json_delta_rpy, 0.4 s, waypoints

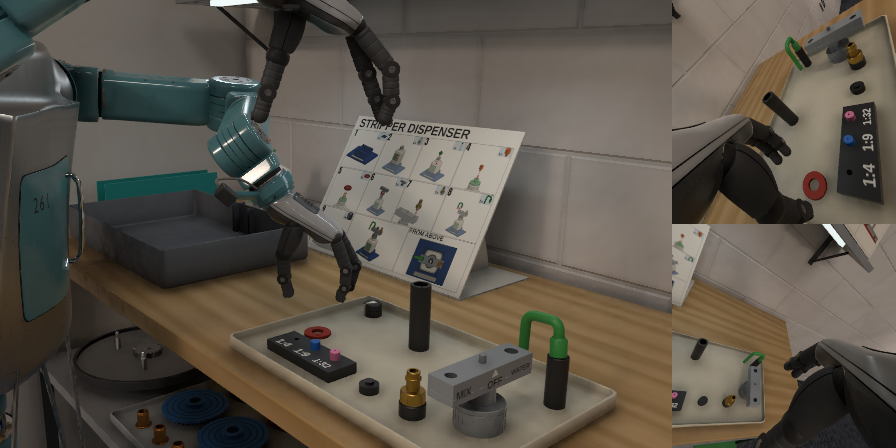R 502 -281 334, 0 0 -100, 100 0 0, 96, tips 15 -12 123, 21 106 124, 4 106 125. L 510 -39 71, 0 0 -100, -98 18 0, 58, tips 15 -10 124, 24 -83 126, 6 -83 126. Base. Camera 452 -943 381, 9 97 -23, 100 -9 1

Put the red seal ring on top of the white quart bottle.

{"right": {"position": {"x": -0.1, "y": 0.0, "z": 0.3}}, "left": {"position": {"x": 0.6, "y": -2.1, "z": -5.8}, "rotation": {"roll": -0.3, "pitch": 0.0, "yaw": -0.2}, "grip": 0.55, "thumb": {"thumb_x": 0.0, "thumb_y": -4.0, "thumb_z": 0.0}, "index": {"index_x": 0.0, "index_y": 3.0, "index_z": 0.0}, "middle": {"middle_x": 0.0, "middle_y": 3.0, "middle_z": 0.0}}, "base": {"forward": 0.1, "left": -0.2, "turn_left": 0.0}}
